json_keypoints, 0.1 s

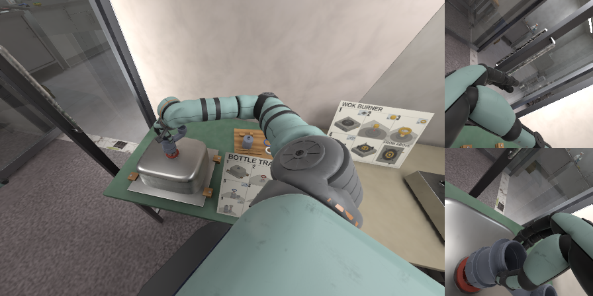R 519 -206 252, 3 -6 -100, 99 13 2, 40, tips 13 12 105, 18 64 105, 3 65 106. L 480 149 432, 43 -90 10, -88 -39 27, 81, tips 13 10 103, 18 -89 104, 3 -89 105. Base. Head -46 49. Camera 73 -56 709, 42 -47 -78, -72 -70 4
{"right": {"points": [515.3, -199.1, 372.0, 488.9, -209.8, 251.7, 548.2, -201.8, 252.9], "thumb": [13.0, 12.2, 104.8], "index": [18.1, 64.5, 105.2], "middle": [3.2, 64.8, 105.8]}, "left": {"points": [429.0, 257.2, 420.5, 436.0, 129.7, 445.8, 524.6, 168.9, 418.6], "thumb": [12.7, 10.3, 103.3], "index": [17.8, -89.0, 104.3], "middle": [3.4, -89.5, 105.3]}, "base": [0.0, 0.0, 0.000], "head": [-0.802, 0.853]}

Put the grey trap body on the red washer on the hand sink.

{"right": {"points": [514.4, -195.1, 362.9, 496.6, -209.4, 243.0, 541.4, -203.7, 244.2], "thumb": [15.3, 39.1, 98.5], "index": [17.5, 48.1, 101.1], "middle": [3.9, 54.7, 102.6]}, "left": {"points": [428.8, 256.9, 420.5, 435.8, 129.5, 445.8, 524.4, 168.7, 418.7]}, "base": [0.0, -0.1, 0.000], "head": [-0.801, 0.852]}
